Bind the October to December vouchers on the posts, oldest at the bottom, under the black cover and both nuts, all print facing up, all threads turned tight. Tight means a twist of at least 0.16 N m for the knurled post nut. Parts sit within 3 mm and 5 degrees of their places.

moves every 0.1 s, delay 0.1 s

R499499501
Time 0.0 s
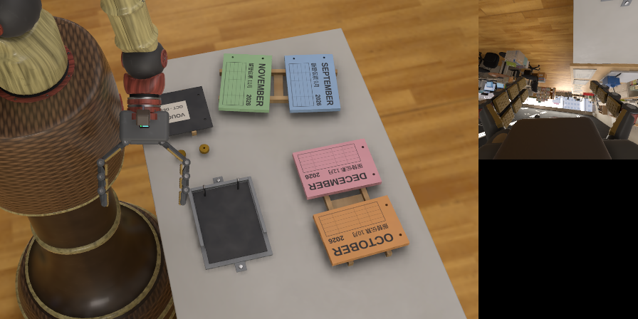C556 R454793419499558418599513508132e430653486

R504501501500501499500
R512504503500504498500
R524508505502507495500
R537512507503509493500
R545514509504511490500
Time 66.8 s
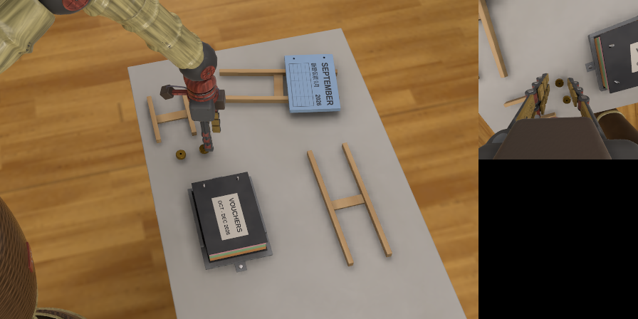C556 R480846498504600503494503400042e428691461

R493500498
R497499499500500501500
R499499499500500501500
hold
hold
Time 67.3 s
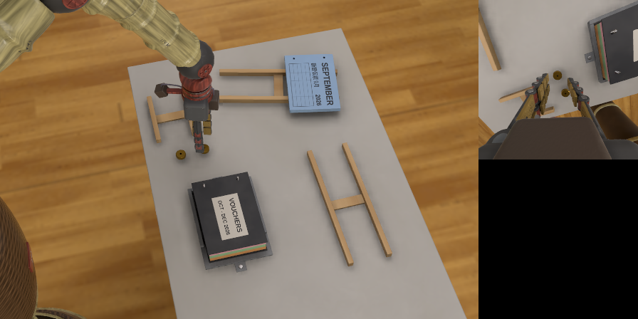C556 R476847498500600500493500400042e428692463

R499498498
hold
R500501499
R501506500
R502511500
R503515500
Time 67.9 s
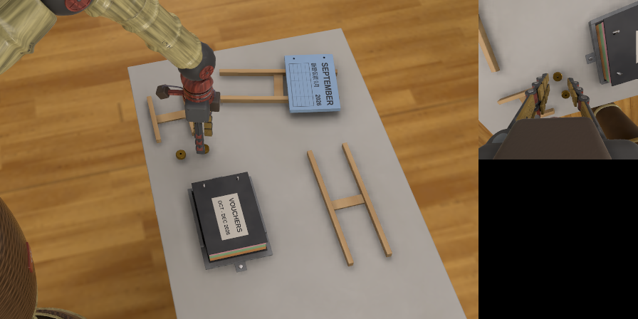C556 R477849498500600500493500400042e428693463

R503515499
R501512499
R499505499
hold
R499498499
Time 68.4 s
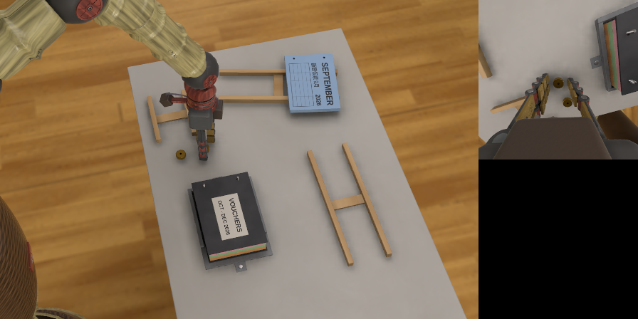C556 R478856499500600500493500400042e431699464

hold
hold
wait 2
R500498497
hold
hold
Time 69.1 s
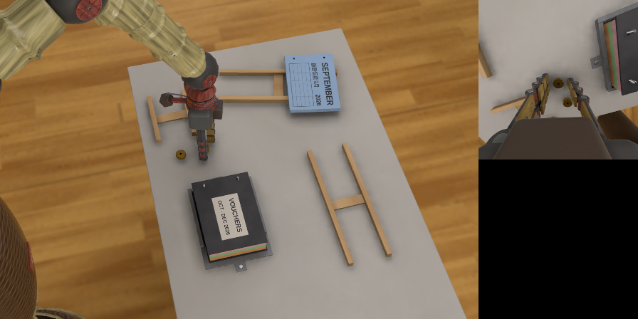C556 R478856498500600500493500400042e431699464

hold
R499498499500500500472
hold
hold
hold
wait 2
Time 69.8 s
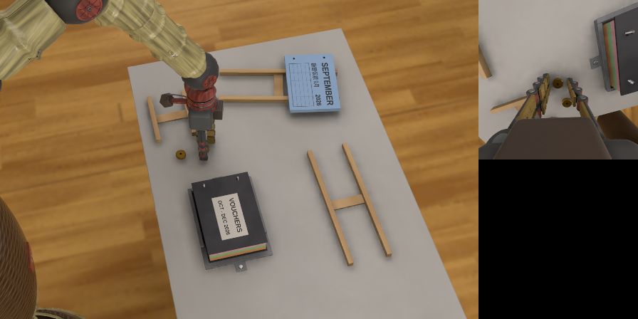C556 R478856498500600500493500400035e431699464

hold
hold
hold
hold
R500494499
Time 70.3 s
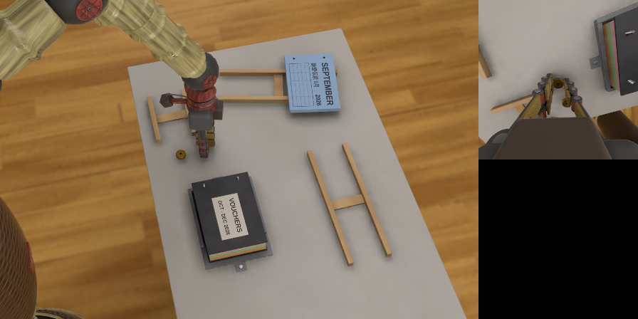C556 R478856498500600500493500400023e431699464

R500486499500498499500
R500478496501495498500
R499473491502489497500
R499473485503484496500
R500475478502482496500
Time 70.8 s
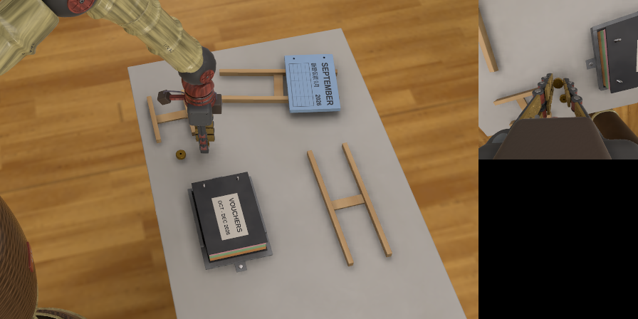C556 R478849497503600501501501400023e429692462

R500479473501481497500
R500483470499481498500
R500487469498481499500
R501490468498481501500
R500493468497482502500
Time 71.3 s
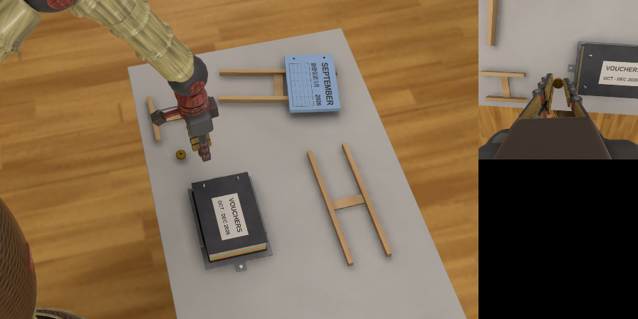C556 R479839483507600504536501407023e427680451

R499498469497483503500
R498501474497486504500
R499502482498490503500
R500502489498494502500
R499501494499496501500
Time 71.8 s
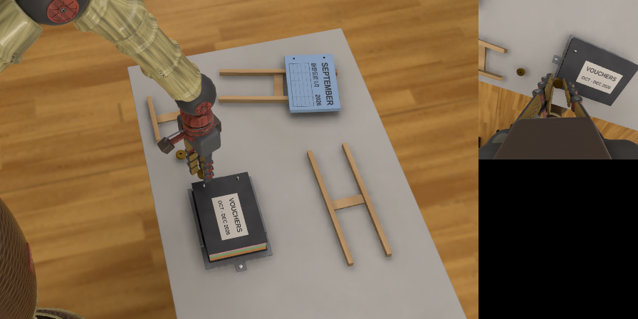C556 R479838468501600501561500421023e430679444

R499500497
hold
R499498498
hold
hold
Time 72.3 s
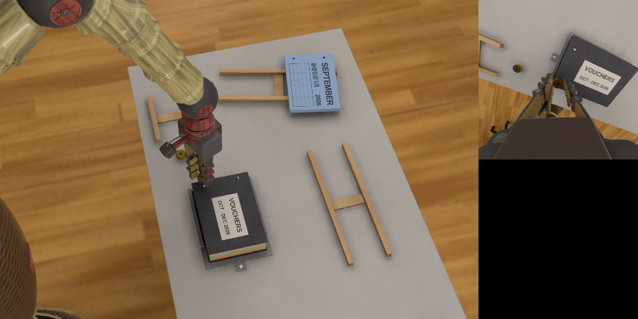C556 R479839467500600500564500423023e431680444

R500502497
R500506495
R500507496
R500506498
R499505499
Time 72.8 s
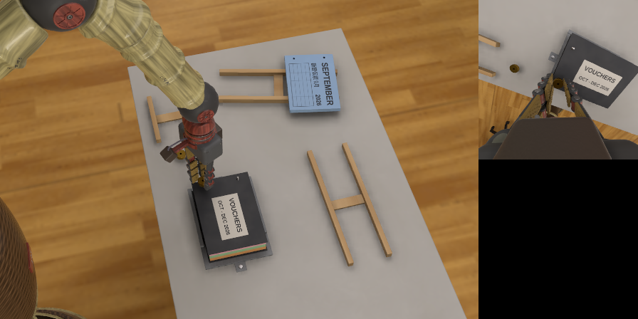C556 R479842466500600500564500423023e432682443

R499504499
hold
R499501499500500500500
hold
hold
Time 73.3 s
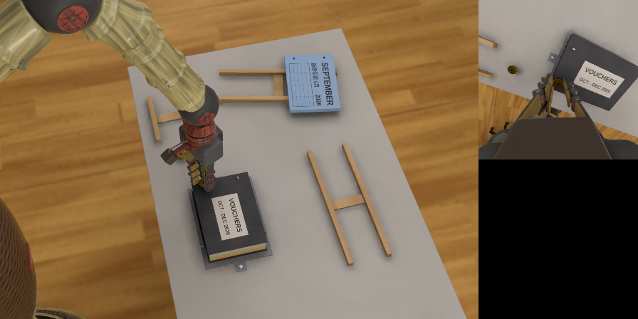C556 R479844466500600500564500423023e433683444

R499500498500522500500
R499500498500544500500
R499500498499553500500
R499500498499554500500
R499500499499554499500
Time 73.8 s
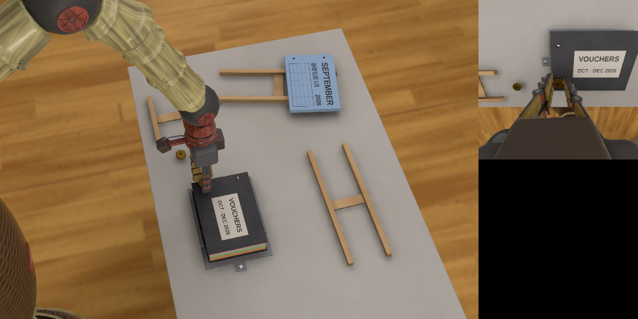C556 R479844466500600500517500402023e433683444

R500500499499554499500
R500500499500554500500
R500500499500554500500
R500500499499554500500
R500500500499554499500
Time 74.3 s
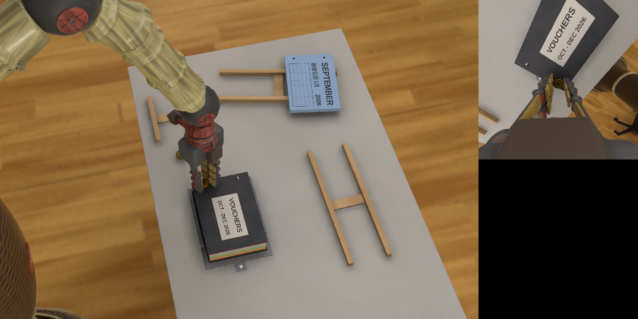C556 R479844465500600500426500432023e433684444

R500500500499554499500
R501499500500554499500
R501499500500554499500
R501500500500554499500
R501500499500554499500
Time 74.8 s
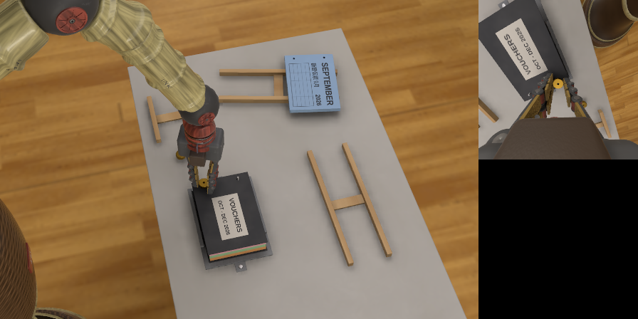C556 R479844466499600499403500525023e433684444

R501499499500550499500
R502499499500531499500
R502499499500512499500
hold
hold
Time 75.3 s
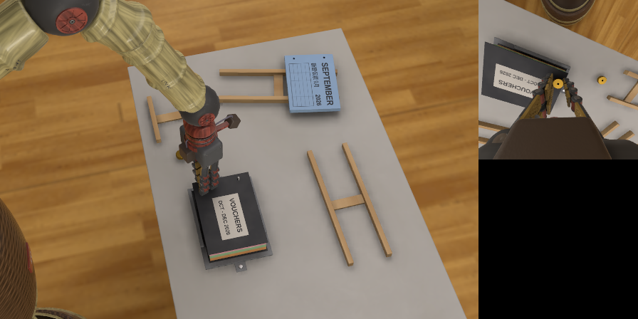C556 R479844466499600500441499580023e433684444

R501500499500499499510
R501500499500499499508
R501499499500499500500
R501499499500495500500
R500499499500477499500
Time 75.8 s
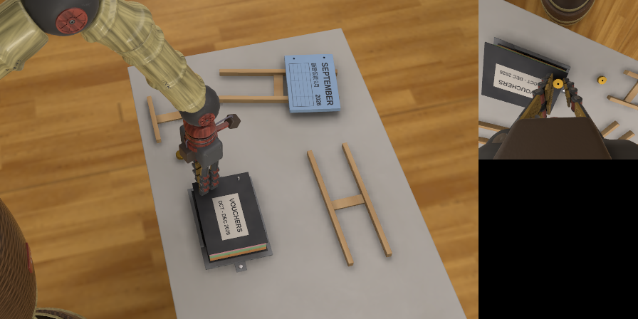C556 R479844466499600500440499580024e433684444

R499498499500458499500
R498497499501448500500
R498498498501445500500
R499499498501445500500
R499499498500445500500
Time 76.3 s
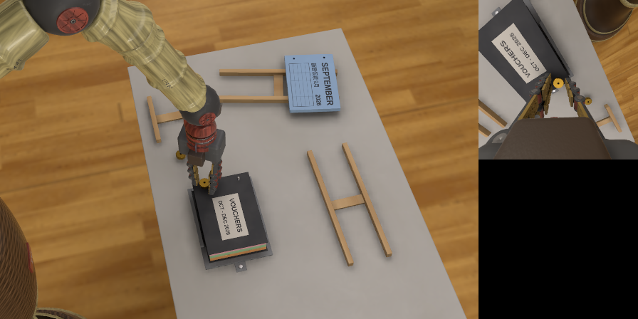C556 R479844466500600500402500518031e432684444

R500498499500445500500
R499498499501445500500
R499498499501445501500
R499498498500444501500
R500498499501444500500
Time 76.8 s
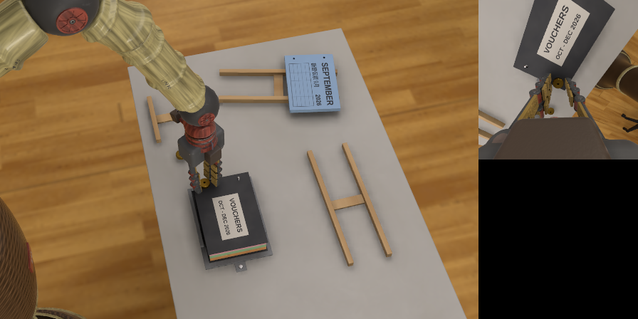C556 R479844466500600500434500425031e432684444

R500499499501445500500
R499498499501445500500
R499498499501445500500
R499498499501445500500
R499499499500444500500
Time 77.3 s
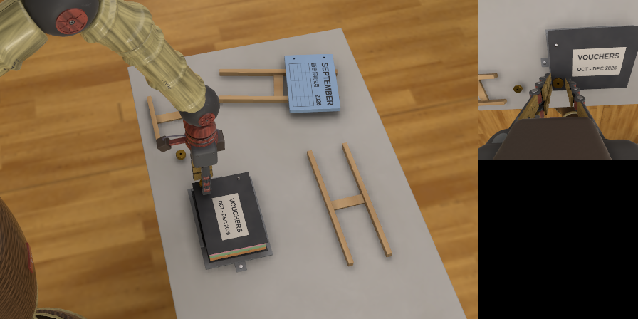C556 R480844466500600500532500405031e432684443

R499499499500444500500
R499499499501445500500
R499498498501445500500
R499498498501445500500
R499498499500444500500
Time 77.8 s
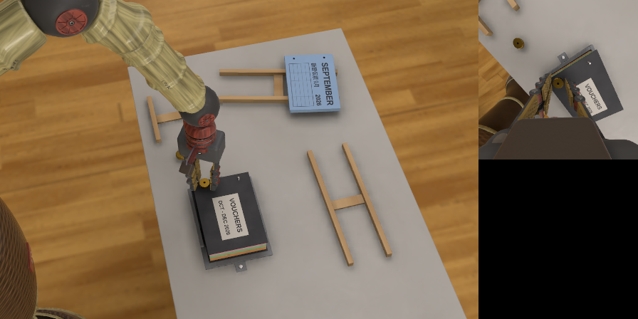C556 R479844466500600500598500480031e432684443

R500498499500444500500
R500498499501445500500
R499498499501445500500
R499498499501445500500
R499498499501445500500
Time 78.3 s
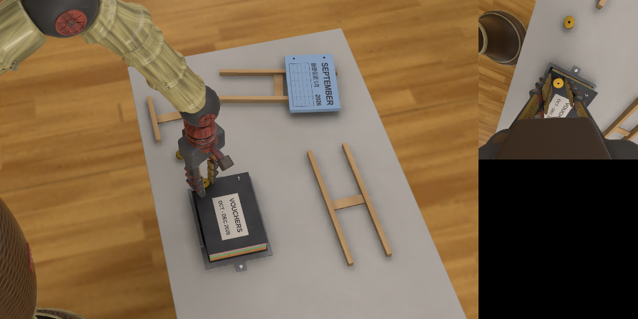C556 R479844466500600500566500575031e432684443

R499498499501445500500
R499498499501448500500
R499499499500467500500
hold
hold
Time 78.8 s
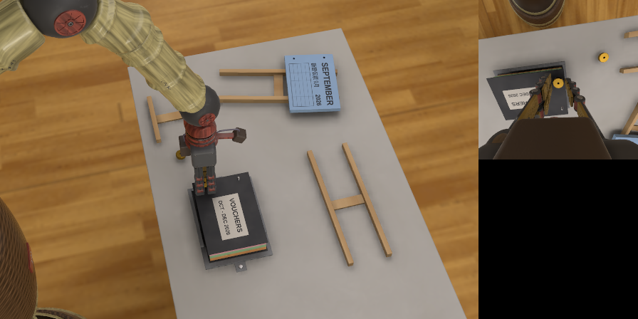C556 R479844466500600500483500598031e432684443

hold
R499498498500500500488
hold
hold
hold
hold
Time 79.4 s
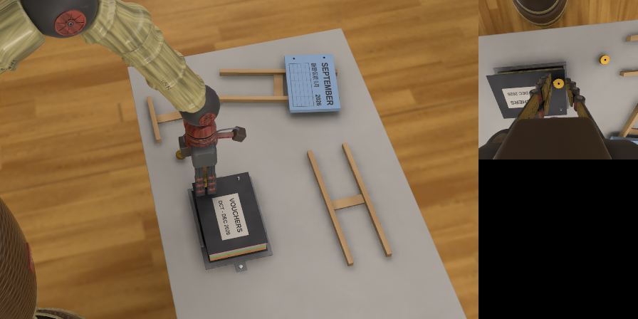C556 R479844466500600500481500598029e432684443

hold
R500498499
R500498499501500500495
R500498499501504500500
R500498499500523499500
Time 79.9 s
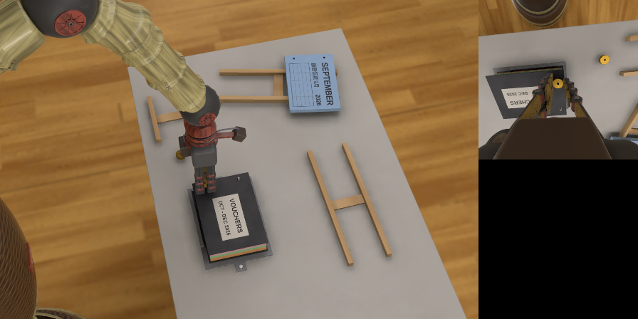C556 R479844466499600500481500598023e432685443

R500498499499544499500
R500498499500553500500
R499498499500555500500
R499498499499555500500
R499498499499555500500
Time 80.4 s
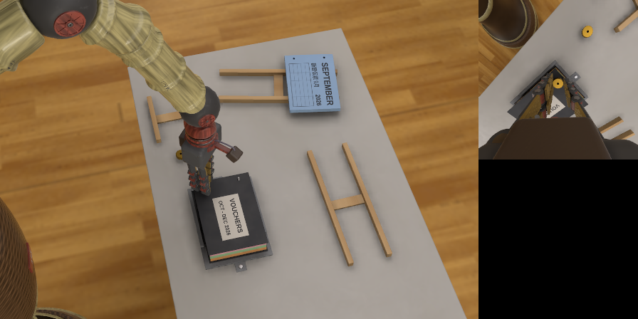C556 R479844466500600501554500584023e431684443

R499498499499556500500
R499498499499556500500
R499498499500555500500
R499498499500555500500
R499498499500556500500
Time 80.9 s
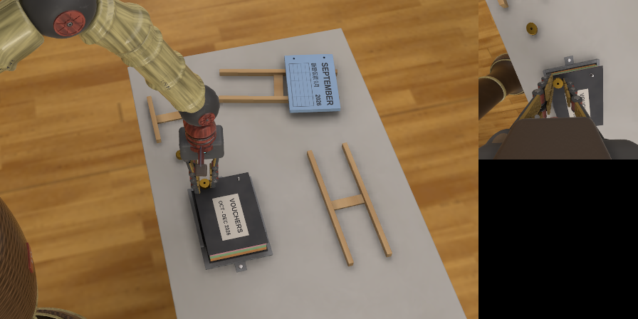C556 R480844466500600500600500496023e431685443

R499498499500556500500
R499498499499556500500
R499498499499555500500
R499498499500555499500
R499498499500556499500
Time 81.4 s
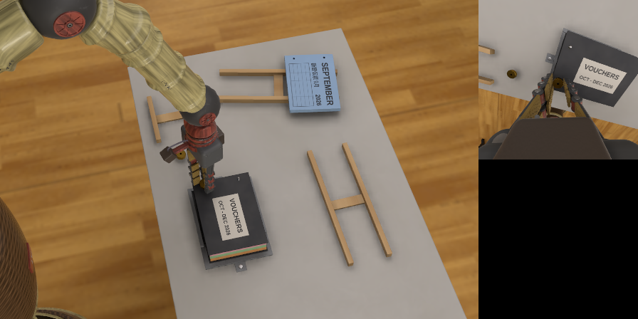C556 R480844466500600500547500412023e431685443

R499498499500556500500
R499498499499555500500
R499498499499555500500
R499498499500556500500
R499498499500556500500
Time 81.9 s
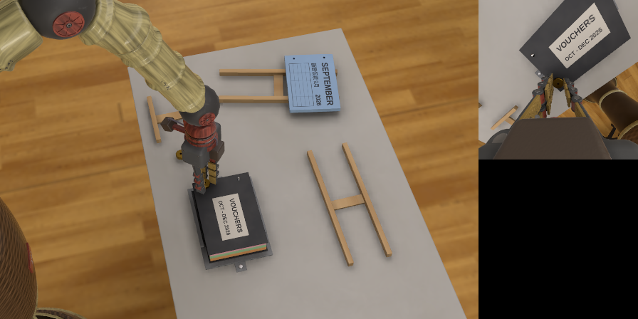C556 R479844466500600500448500415023e431685443

R500498499499555500500
R500498499499555500500
R500498499499556499500
R500498499499556499500
R500498499500555499500
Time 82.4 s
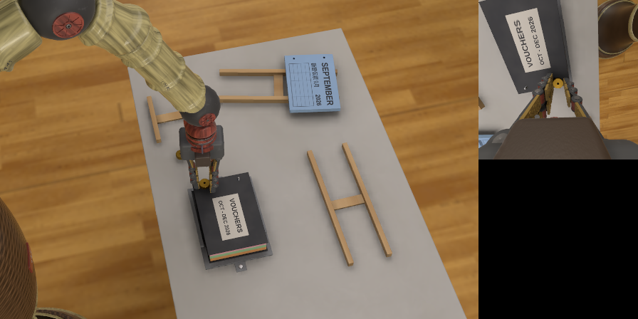C556 R479844466500600500400500503023e431685443

R500498499500555499500
R500498499500552499500
R500498499499532500500
R500498499499511500500
R500498499500502499500
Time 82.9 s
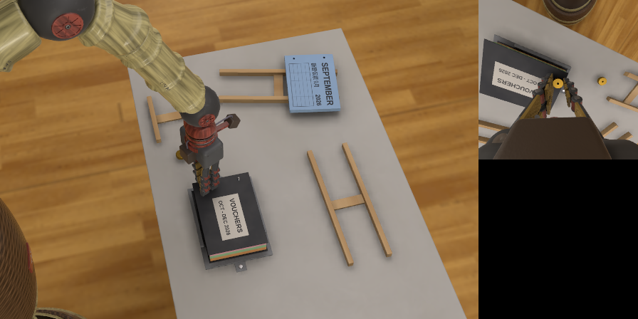C556 R479844466499600500440500580023e431685443

hold
hold
R500498499500499500510
R500498499500498500508
hold
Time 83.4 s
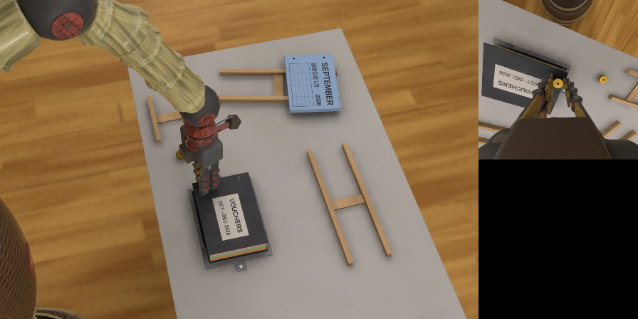C556 R479844466499600500441500581023e431685443

R500498498500494500500
R498499498500476500500
R498499499501458500500
R498498499501448500500
R499498499501445500500
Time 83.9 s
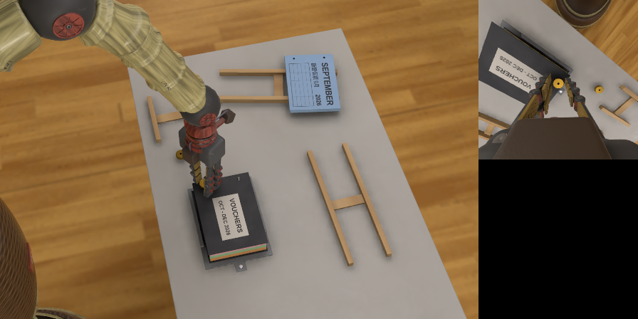C556 R479844466500600500417500556031e431685443

R500498499501445500500
R500498499501445500500
R499498498500444500500
R499499498500444500500
R499499499501445500500
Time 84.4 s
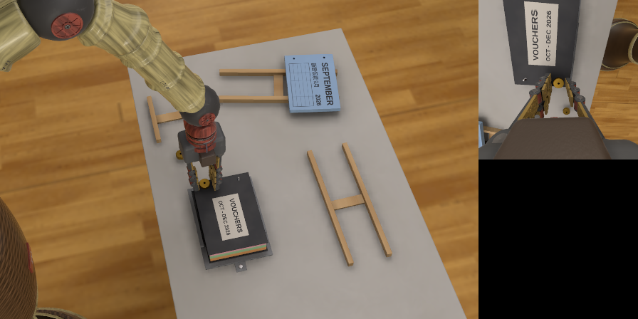C556 R480844466500600500410500457031e430685443

R499498499501445501500
R499498499500444501500
R499498499500444500500
R499499499501445500500
R499498498501445500500
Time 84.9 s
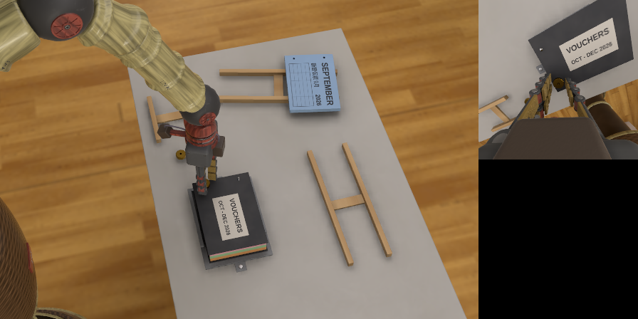C556 R480844466500600499492499400031e430686443

R499498498501444500500
R499498499501444500500
R500498499500445500500
R500498499500445500500
R499498499501444500500
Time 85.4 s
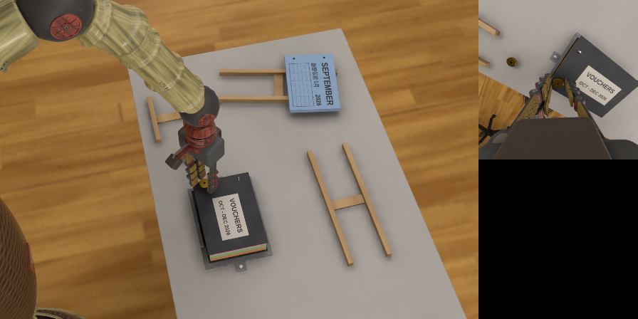C556 R480844466500600500582500443031e430686442

R499499499501444500500
R499498499501444500500
R499498499500445500500
R499498499500445500500
R499498499501444500500
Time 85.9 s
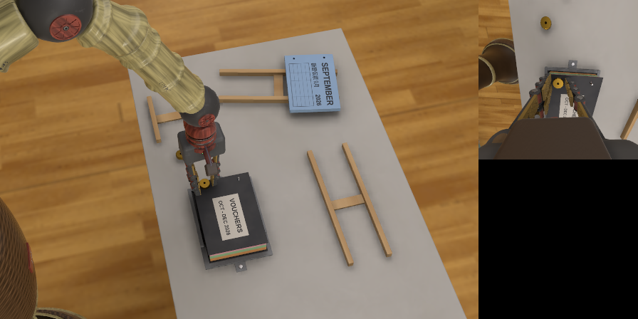C556 R480844466500600500591500542031e430686442

R500498499501444500500
R500498498501445500500
R499499499501445500500
R499498499501448500500
R499498499500467500500
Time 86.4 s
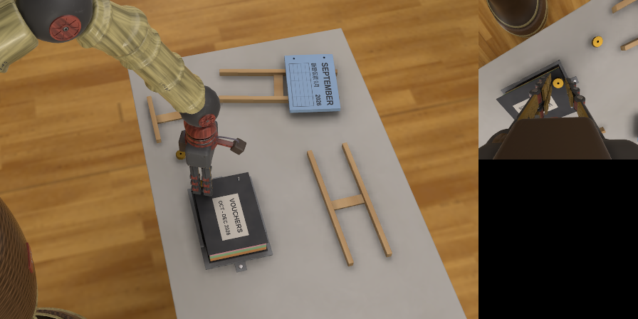C556 R480844466500600500509500600031e430686442

hold
hold
R499499499500500500500
R499499498500500500488
hold
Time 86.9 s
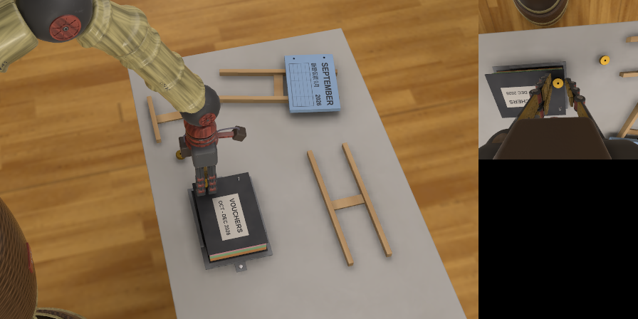C556 R480844466500600500479500598031e430686442

R499498499
hold
R499498499
hold
hold
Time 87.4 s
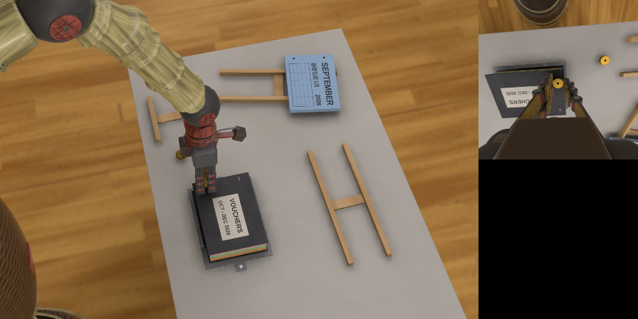C556 R480844466500600500480500598023e430686442

R499498499500500500495
R499498499500504500500
R499498499500523500500
R499498499500544500500
R499498499500554500500
R499498499499555500500
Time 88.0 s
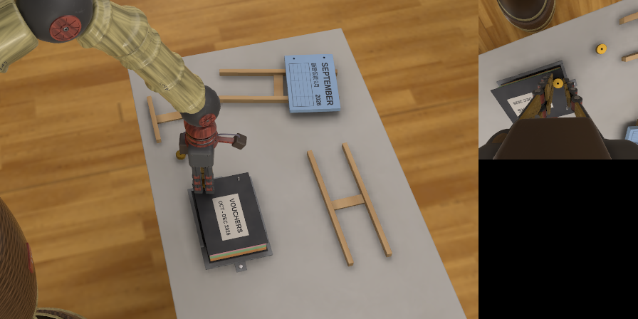C556 R480844466500600500514500599023e430686442

R499498499499555500500
R499498499499556500500
R499498499499556500500
R499498499499555500500
R499498499500555500500
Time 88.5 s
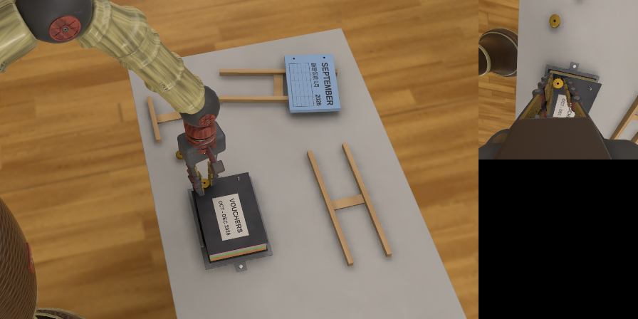C556 R480844466500600500593500538023e429686442

R499498499500556500500
R499498499500556500500
R499498499500556500500
R499498499499556500500
R499498499499556500500
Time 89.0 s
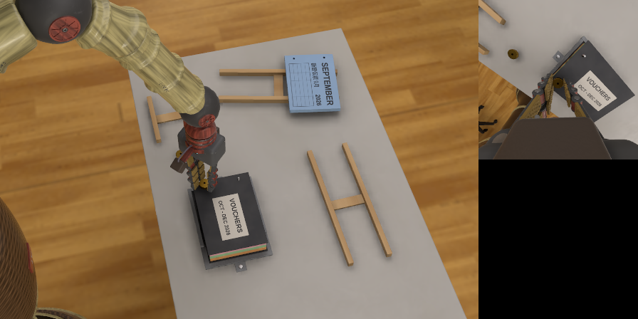C556 R479844466500600500579500439023e429686442

R499498499499555499500
R499498499500555499500
R500498499500556499500
R500498499500556500500
R500498499499556500500
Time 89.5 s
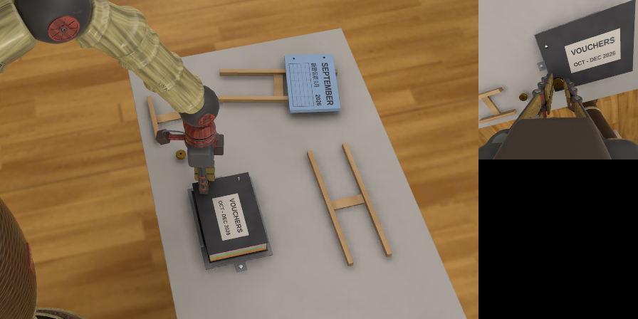C556 R479844466500600500487500401023e429686442

R500498499499556500500
R500498499499555499500
R500498499499555499500
R500498499500556499500
R500498499500556500500
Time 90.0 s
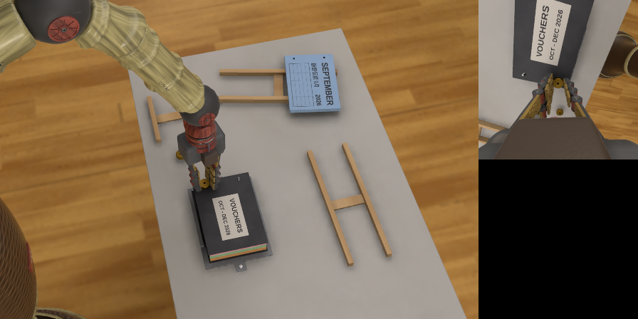C556 R479844466500600499408500461023e429687442

R500498499500556500500
R500498499499556499500
R500498499499555499500
R500498499499551500500
R499498498500533500500
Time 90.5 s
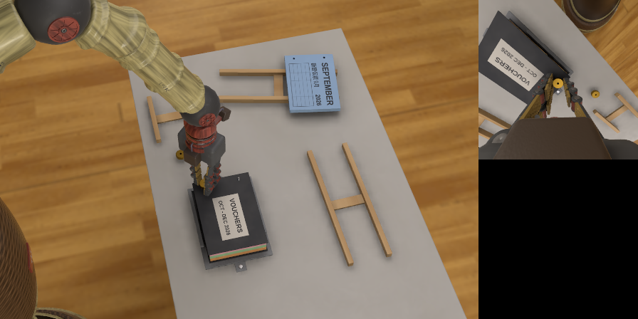C556 R479844466500600500420500561023e429687442

hold
hold
hold
R499498499500499500510
R499498499500499500508
R499498499500498499500
